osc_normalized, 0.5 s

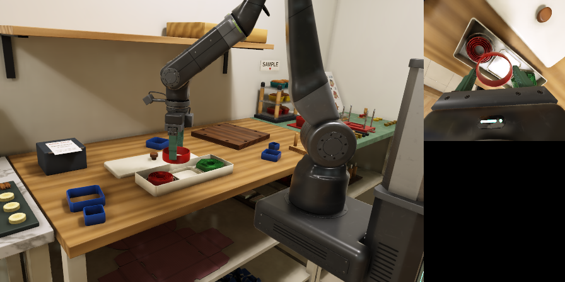R 402 226 960, 1 -1 -100, 67 -74 1, 82. Base. Camera -310 741 1270, 70 -65 -30, -66 -75 6

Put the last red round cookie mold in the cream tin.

[0.003, 0.294, -0.102, 0.000, 0.004, 0.056, -0.40, 0.000, 0.000, 0.000]
